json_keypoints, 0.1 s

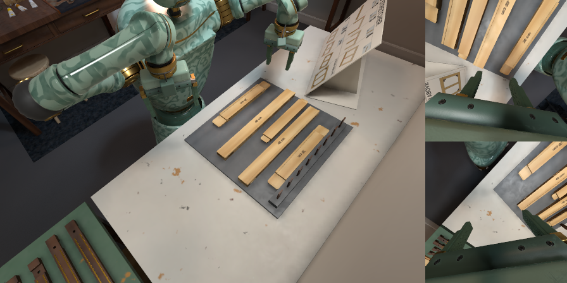R 425 -235 228, 1 0 -100, 49 87 0, 110. L 485 171 158, -1 1 -100, -97 -25 1, 60. Base. Camera 835 -447 688, -44 36 -82, 70 71 -7
{"right": {"points": [424.6, -234.7, 347.6, 393.4, -291.8, 227.6, 457.4, -178.6, 227.6]}, "left": {"points": [486.6, 170.5, 278.1, 446.2, 161.6, 158.6, 523.7, 181.3, 157.7]}, "base": [0.0, 0.0, 0.000]}

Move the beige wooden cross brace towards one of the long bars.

{"right": {"points": [436.6, -232.1, 334.4, 389.6, -276.5, 214.3, 484.9, -188.1, 214.6]}, "left": {"points": [480.9, 158.1, 268.1, 447.9, 138.8, 148.5, 509.9, 179.1, 147.7]}, "base": [0.2, 0.1, 0.000]}
